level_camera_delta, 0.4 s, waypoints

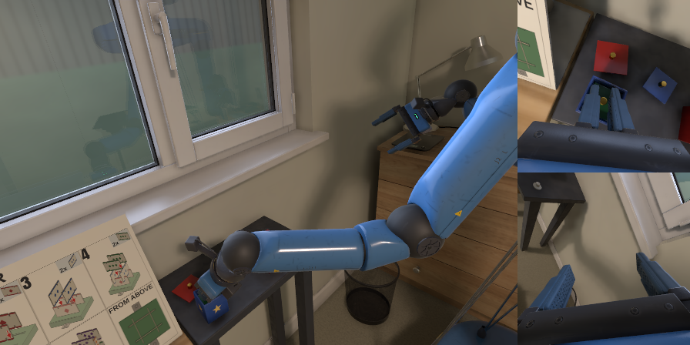R 365 331 885, -76 57 31, -28 -72 63, 94. L -177 528 505, -49 79 38, 61 -1 79, 17. Base. Camera 593, -5 42 91, 99 11 0

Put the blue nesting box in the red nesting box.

L500495500508526508507 B500500500
